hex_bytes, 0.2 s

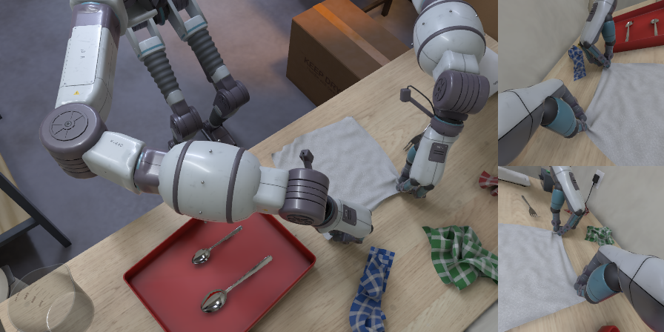R 196 913 363, -8 99 12, 98 10 -15, 0, tips 19 54 152, 30 61 155, 5 62 154. L 370 914 483, -9 99 11, 15 -10 98, 0, tips 21 -51 153, 28 -68 155, 4 -58 154. Base. Camera 1790, 0 87 50, 100 0 0

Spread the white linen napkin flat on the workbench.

7CA8367EF800800800FFF8008008008008008008008008007CC7C37F4800800800FFF800800800800800800800800800800800800
